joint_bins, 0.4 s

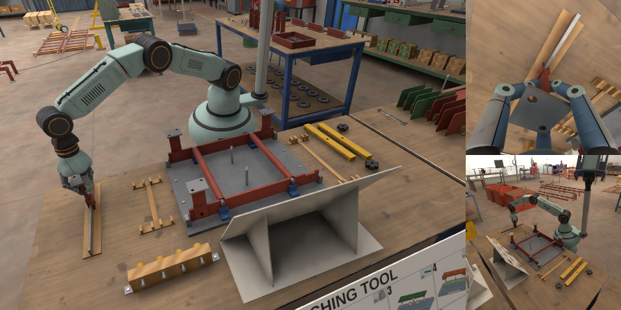R joints 64 54 57 7 65 -157, 277 -595 81, 0 0 -100, -1 100 0, 3, tips 0 -14 146, 6 4 144, -5 4 144. Torso joints 279. Base. Camera 1073 -369 676, -76 27 -58, 36 93 -4

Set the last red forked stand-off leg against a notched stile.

129 116 123 127 145 132 24 128 128 128 128 128 128 128 128 128 128 128 128 128
